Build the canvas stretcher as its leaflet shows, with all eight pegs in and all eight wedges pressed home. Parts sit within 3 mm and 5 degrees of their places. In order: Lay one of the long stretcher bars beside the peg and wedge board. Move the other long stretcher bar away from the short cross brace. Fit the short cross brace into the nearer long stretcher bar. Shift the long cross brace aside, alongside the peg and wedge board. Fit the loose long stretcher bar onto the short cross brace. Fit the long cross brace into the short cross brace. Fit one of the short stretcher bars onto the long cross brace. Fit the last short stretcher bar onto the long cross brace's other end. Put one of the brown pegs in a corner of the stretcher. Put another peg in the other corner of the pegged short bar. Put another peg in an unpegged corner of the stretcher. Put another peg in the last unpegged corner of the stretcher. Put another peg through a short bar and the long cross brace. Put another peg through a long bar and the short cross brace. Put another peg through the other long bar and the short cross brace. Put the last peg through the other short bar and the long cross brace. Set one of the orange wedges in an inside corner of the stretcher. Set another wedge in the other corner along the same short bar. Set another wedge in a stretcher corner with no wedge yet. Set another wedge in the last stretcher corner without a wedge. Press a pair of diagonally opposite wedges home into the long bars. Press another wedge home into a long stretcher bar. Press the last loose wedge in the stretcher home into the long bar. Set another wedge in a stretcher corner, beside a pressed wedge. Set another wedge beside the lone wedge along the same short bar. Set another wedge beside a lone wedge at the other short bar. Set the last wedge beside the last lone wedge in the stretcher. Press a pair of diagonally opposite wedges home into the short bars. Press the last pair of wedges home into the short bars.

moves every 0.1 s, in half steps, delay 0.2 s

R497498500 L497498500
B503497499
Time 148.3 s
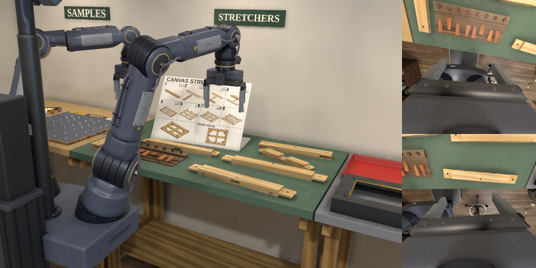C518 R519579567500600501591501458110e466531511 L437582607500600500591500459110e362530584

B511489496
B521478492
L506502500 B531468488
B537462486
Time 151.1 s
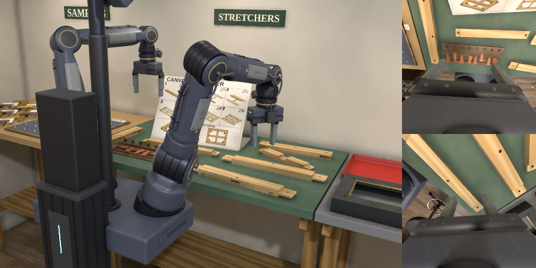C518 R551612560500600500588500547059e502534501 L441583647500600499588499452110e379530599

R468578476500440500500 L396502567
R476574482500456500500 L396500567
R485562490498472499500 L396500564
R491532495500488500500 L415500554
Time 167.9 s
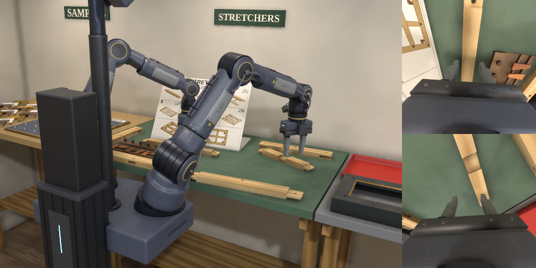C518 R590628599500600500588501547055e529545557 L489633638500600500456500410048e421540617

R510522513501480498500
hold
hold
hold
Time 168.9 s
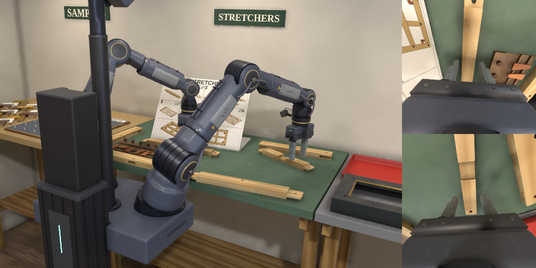C518 R593633603500600500578500562055e532549560 L489633638500600500456500410048e421540617

R498498499
hold
R497498500500500500493
R497498500
hold
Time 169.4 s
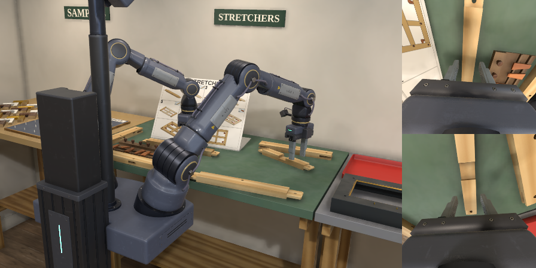C518 R593633603500600500578500562055e532550560 L489633638500600500456500410048e421540617

hold
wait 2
R498500499 L497502500
R501506498 L497508500
R500520500 L496520502502500501500
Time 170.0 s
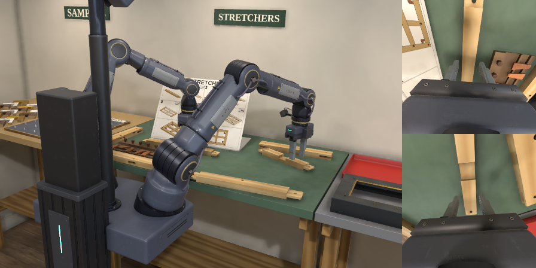C518 R593633603500600500578500562048e532550560 L489633638500600500456500410048e421540617

R498536499 L497538500
R498536499 L498538499
R498520499 L497520500
hold
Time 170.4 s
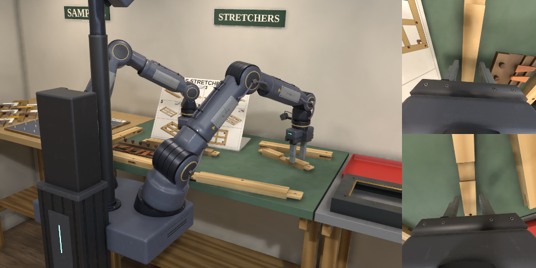C518 R593638603500600500578500562048e533551561 L489638638500600500456500410048e423541618

R496496499
hold
R498498499500500500460 L498498499
R498498499500500500460
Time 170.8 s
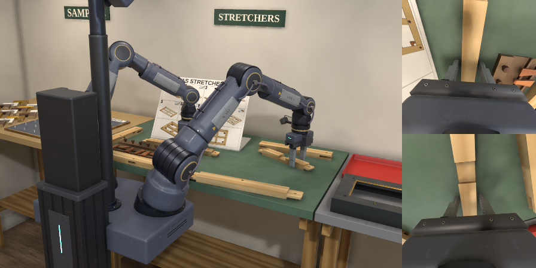C518 R593640603500600500578500562048e534552561 L489641638500600500456500410048e424542618

R497498500500500500460
hold
R497496500500500497460
hold
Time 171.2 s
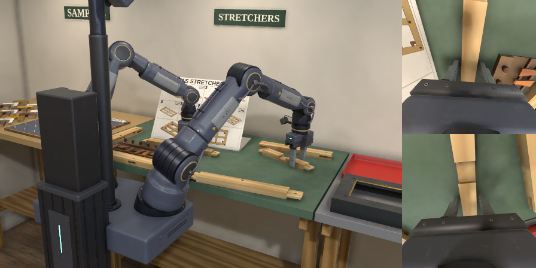C518 R594640603500600500578500562034e534552562 L489641638500600500456500410048e424542618

R497486497500500500500
R498466499
R482448490500510500500
R452440473500528500500
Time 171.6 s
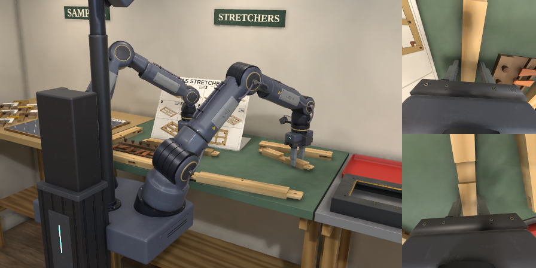C518 R593639603500600500578500562033e534551561 L489641638500600500456500410048e424542618

R422448453500546500500e437436454
R400470439500560500500
R390490436500568500500
R386496433499570502500
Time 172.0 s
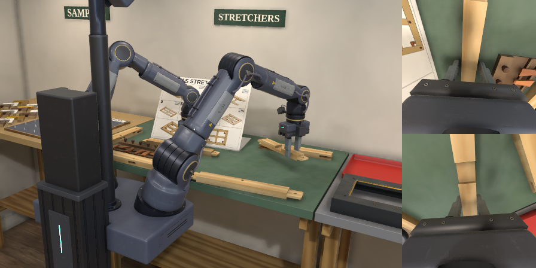C518 R582628596501600500592499540033e521538550 L489640638500600500456500410048e424542618

R389500433499568502500
R391504434500566500500
R407518445500556500500
R430536459500544500500
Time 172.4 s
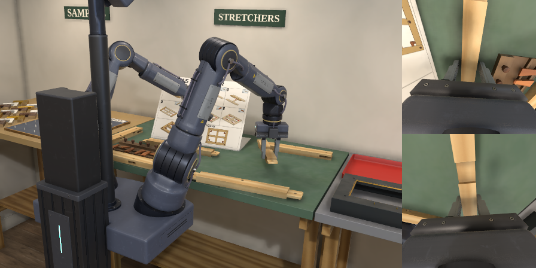C518 R560628583500600500600500495033e511531535 L489641638499600500456500410048e424542618

R457546474499528502500
R479548488
R495534496
R498514499
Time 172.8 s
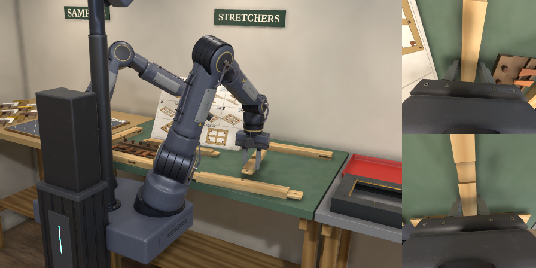C518 R545636574500600500592500462033e508530525 L489641638500600500456500410048e424542619

hold
R498498499501500498500
hold
hold
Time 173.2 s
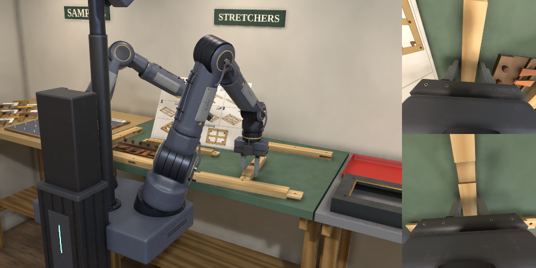C518 R545640573500600500592500462033e508530526 L489641638500600500456500410048e424542618

R496502499503502500500
R495506496504502501500
R492504485
R488500474
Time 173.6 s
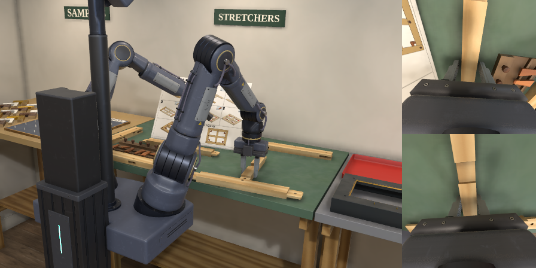C518 R544640573500600501592501461033e508530526 L489641638500600500456500410048e424542618

R485500469
R486500470
R490500481
hold
